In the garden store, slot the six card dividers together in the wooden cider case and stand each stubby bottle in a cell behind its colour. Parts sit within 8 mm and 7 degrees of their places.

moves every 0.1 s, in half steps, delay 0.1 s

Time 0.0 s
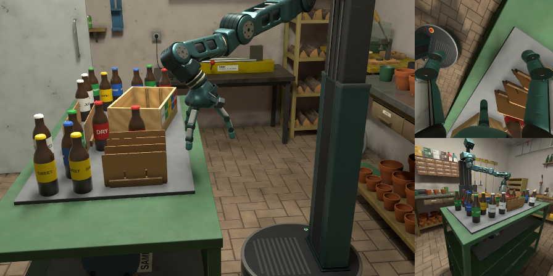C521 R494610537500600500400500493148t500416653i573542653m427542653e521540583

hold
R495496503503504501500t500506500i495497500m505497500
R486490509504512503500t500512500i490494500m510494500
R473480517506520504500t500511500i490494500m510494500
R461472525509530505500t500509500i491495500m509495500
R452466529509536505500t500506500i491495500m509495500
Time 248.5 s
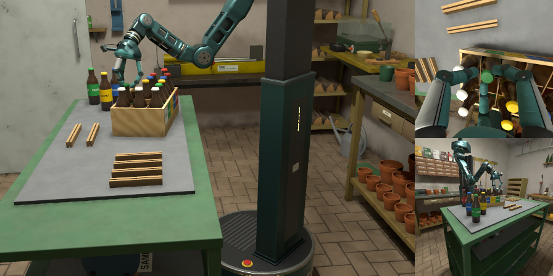C521 R420592635486597478548526584031t500480650i523513652m479512652e489576678

R475444545500510500500t500496501i499500500m499500500
R462464569499518498500t500495501m499501500
R452486586497522499500t500496502i501501501
R448500593498522501500t500497501
R447510595499522503500
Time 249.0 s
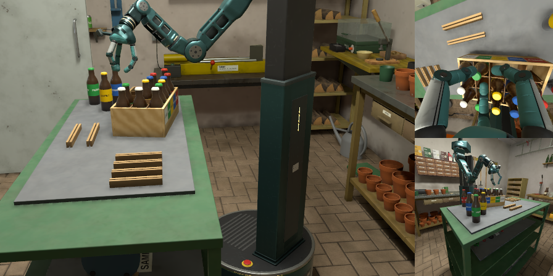C521 R411582651484596479559527576035t500475652i523513652m478513652e482571685

R447514595499522503500
R448516593498520501500
R448516593500520500500
R448516593501520502500
R448514593499520503500m499500501
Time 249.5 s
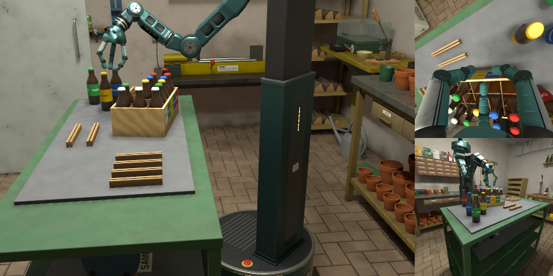C521 R396586676479596482572528563036t500474652i523513653m478513652e478568696

R450514587499518503500
R455512578499514503500
R468508559501510502500
R480506538501508502500
R490502516
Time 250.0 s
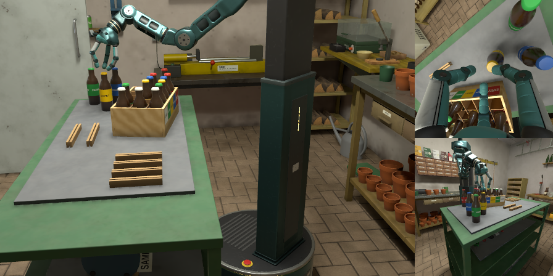C521 R385589695476596484579529553037t500474652i523513653m477513653e474562704

hold
hold
R502500499
R502504499
R503516501
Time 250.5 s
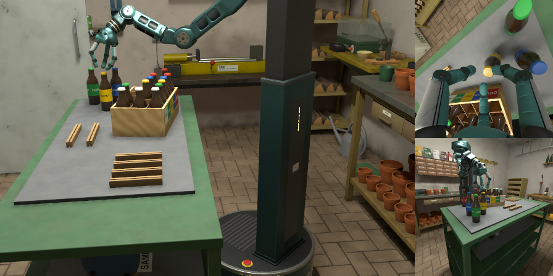C521 R384589697475596484580529552037t500474652i523513653m477513653e474562704

R503530501
R501538502
R500536500t500502501i497498500m503498500
R500524500t500507501i492496500m505497500
Rt500510500i495497499m505497499
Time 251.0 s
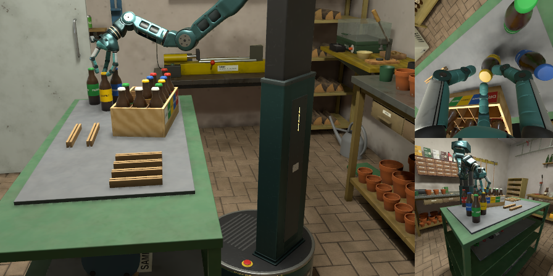C521 R385597697475596484580529552034t500475653i522512653m478513653e476564704

Rt500506500i495497500m505497500
Rt500504500i500500499m505497500
Rt500505498i493496497m506496497
Rt500514493i482490490m516491490
R500498500t500518490i476486486m522488486
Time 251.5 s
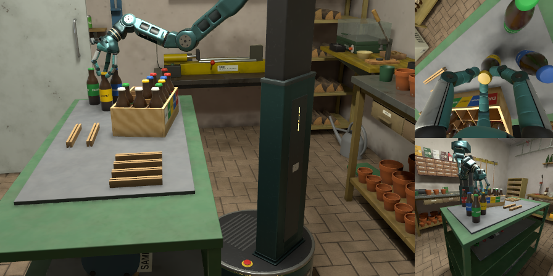C521 R385598697475596484580529552022t500483653i517510652m483510652e476564704

R500484500t500520489i475485484m524486484
R504464498i474485483m525486484
R510434489500494500500t500520488i473484481m526485482
R519410475500488500500t500523486i470483478m529483479
R533404458500478500500t500525484i467481475m532482476
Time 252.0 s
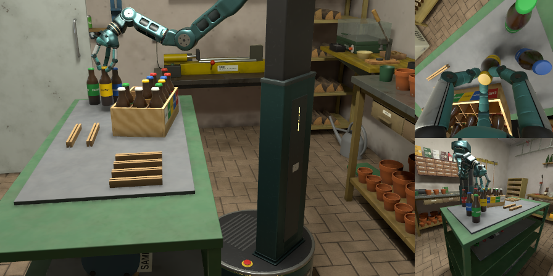C521 R386586694476596483578529556020t500484652i517510652m483510652e474562703

R546414443500470500500t500526483i466480473m533481474
R555428433499466498500
R556440430499464498500t500526484
R556452430499460498500
R556460430500460500500
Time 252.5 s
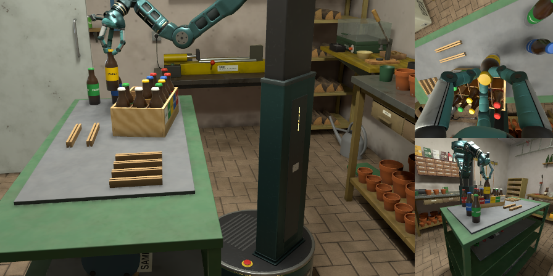C521 R400569677482596477557529577019t500484651i516510652m483510652e472560699

R556468430500460500500
R556472430499460498500
R554476431499460498500
R553482433499462498500
R548498438499464498500
